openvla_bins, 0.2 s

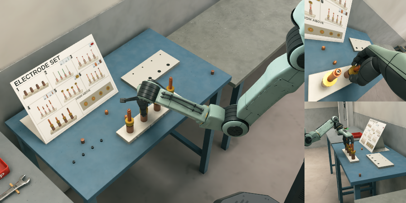R -37 30 1751, -1 68 74, -2 -74 68, 30, tips 18 29 149, 31 79 150, 8 79 150, -14 52 67. Base. Camera 1402, 0 -68 -74

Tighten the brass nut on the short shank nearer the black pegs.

128 128 128 129 91 88 69 128 127 128 128 129 128 128 129 128 128 128 128 128 128 128
